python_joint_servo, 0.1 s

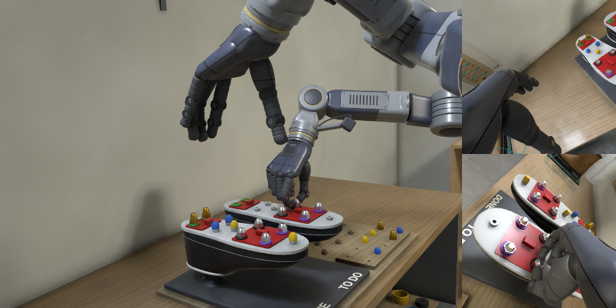R joints 30 67 -72 63 94 -78 -63, 551 -94 151, 0 -1 -100, 1 100 -1, 4, tips 18 31 106, 18 58 108, 6 43 73, -10 40 65, -21 40 59. L joints -44 103 57 123 -81 -104 -77, 393 266 380, 0 0 -100, -100 0 0, 96, tips 15 12 123, 21 -106 124, 4 -106 125, -13 -107 122, -28 -104 102. Torso joints 674. Base. Camera 2 747 482, 64 -74 -20, -77 -64 -6
right.servo_j([0.522, 1.178, -1.250, 1.105, 1.640, -1.353, -1.106])
right.gripper.move(0.004)
right.move_thumb(0.018, 0.031, 0.106)
right.move_index(0.018, 0.058, 0.108)
right.move_middle(0.006, 0.043, 0.073)
right.move_ring(-0.010, 0.040, 0.065)
right.move_little(-0.021, 0.040, 0.059)
left.servo_j([-0.761, 1.789, 0.999, 2.141, -1.420, -1.813, -1.337])
left.gripper.move(0.096)
left.move_thumb(0.015, 0.012, 0.123)
left.move_index(0.021, -0.106, 0.124)
left.move_middle(0.004, -0.106, 0.125)
left.move_ring(-0.013, -0.107, 0.122)
left.move_little(-0.028, -0.104, 0.102)
torso.move(0.674)
base.move(0.000, 0.000, 0.000)

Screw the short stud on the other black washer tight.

right.servo_j([0.521, 1.177, -1.251, 1.104, 1.641, -1.352, -1.107])
right.gripper.move(0.000)
right.move_thumb(0.020, 0.051, 0.095)
right.move_index(0.022, 0.040, 0.095)
right.move_middle(0.006, 0.043, 0.070)
right.move_ring(-0.010, 0.040, 0.062)
right.move_little(-0.020, 0.040, 0.056)
left.servo_j([-0.760, 1.790, 1.000, 2.140, -1.420, -1.813, -1.337])
